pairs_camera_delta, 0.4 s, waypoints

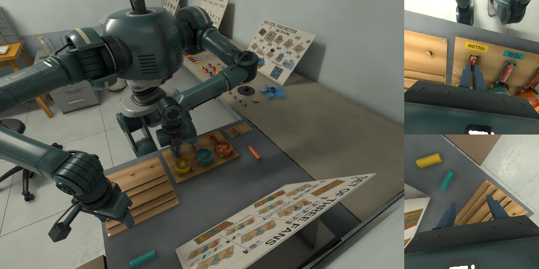R -221 223 495, 2 72 69, -97 -15 19, 67. L -102 68 746, 1 72 69, 90 -31 31, 7. Base. Camera 592, -2 -72 -69

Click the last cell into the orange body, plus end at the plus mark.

R: position x=+0 y=-1 z=+0 | L: position x=+0 y=-7 z=-7 grip=+2 | base forward=+0 left=+0 turn_left=+0.0
